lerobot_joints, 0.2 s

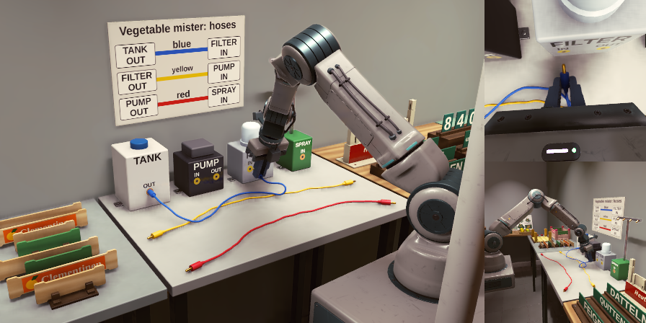R joints -21 47 -39 95 55 33 -43, 685 -57 905, 36 -2 -93, -6 -100 0, 13. Torso joints 524. Camera -407 799 1490, 75 -55 -37, -58 -81 1
{"j1.pos": -20.9, "j2.pos": 47.1, "j3.pos": -38.5, "j4.pos": 95.3, "j5.pos": 54.9, "j6.pos": 33.4, "j7.pos": -43.3, "grip.pos": 12, "t1.pos": 524.2}

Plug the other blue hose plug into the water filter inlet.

{"j1.pos": -21.2, "j2.pos": 52.1, "j3.pos": -42.8, "j4.pos": 86.1, "j5.pos": 47.6, "j6.pos": 46.5, "j7.pos": -34.0, "grip.pos": 0, "t1.pos": 524.2}
